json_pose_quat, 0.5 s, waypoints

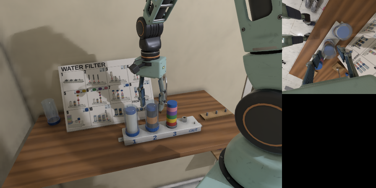R 416 -78 1014, 0 0 -100, 94 34 0, 65. Base. Camera 0 335 1367, 67 -58 -47, -68 -74 -5
{"arm": {"position": [0.416, -0.078, 1.014], "rotation": [0.001, 0.575, 0.818, 0.000], "gripper": 0.065}, "base": [0.000, 0.000, 0.000]}

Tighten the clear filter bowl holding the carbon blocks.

{"arm": {"rotation": [0.000, 0.577, 0.817, 0.000], "gripper": 0.048}}
